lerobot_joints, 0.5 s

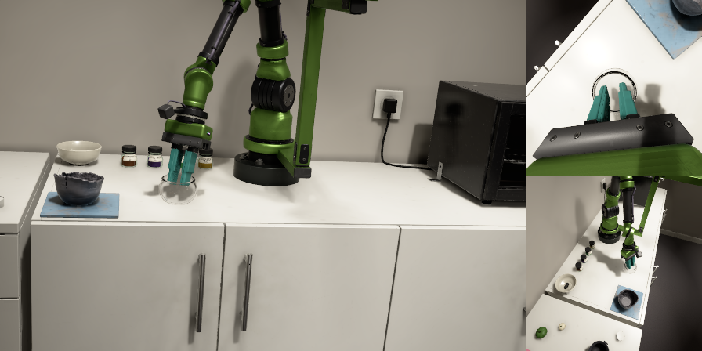R joints -49 11 -11 140 28 17 126, 240 218 52, 17 26 -95, 84 -54 0, 20. Camera 359 1645 463, -20 -94 -26, -98 19 8
{"j1.pos": -48.8, "j2.pos": 10.6, "j3.pos": -11.0, "j4.pos": 140.1, "j5.pos": 28.1, "j6.pos": 16.9, "j7.pos": 126.3, "grip.pos": 21}

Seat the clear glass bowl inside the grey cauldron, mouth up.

{"j1.pos": -47.0, "j2.pos": 12.6, "j3.pos": -8.8, "j4.pos": 139.9, "j5.pos": 31.9, "j6.pos": 14.8, "j7.pos": 123.7, "grip.pos": 49}
